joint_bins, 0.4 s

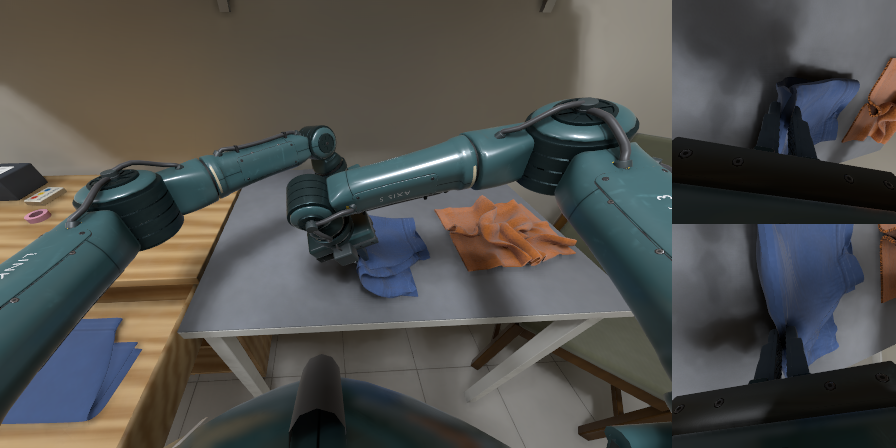R joints 100 11 -106 104 -100 100 87, 431 -70 235, 28 -42 -86, 0 -90 44, 7. L joints 86 5 -87 57 101 -70 -131, 562 -80 233, 1 -43 -90, -1 -90 43, 10. Torso joints 297. Base. Head -3 41. Camera 113 -4 604, 75 -4 -66, -5 -100 0

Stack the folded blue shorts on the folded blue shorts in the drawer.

149 129 127 134 147 124 126 10 138 130 132 135 130 120 138 13 127 128 128 128 128 128
